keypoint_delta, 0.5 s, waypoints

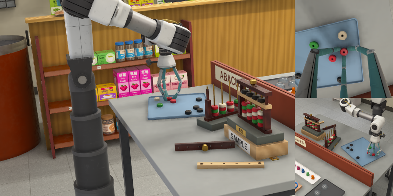R 51 602 2078, 0 100 0, 68 0 73, 28, tips 0 -20 200, 17 10 200, -19 11 199. Base. Camera 1468, -2 28 96, 100 8 0

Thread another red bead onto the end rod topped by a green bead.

R507472491515499516487499486t500511497i486493496m512493496 B500500500
